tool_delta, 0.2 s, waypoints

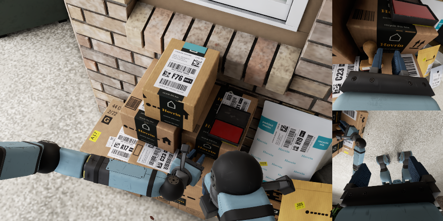R 97 673 221, 0 100 0, 35 0 -94, 94. L 84 1086 548, 50 37 78, 84 0 -54, 26. Camera 1674, -2 82 57, 100 2 0

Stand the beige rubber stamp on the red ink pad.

R500500500 L498496490500500500508
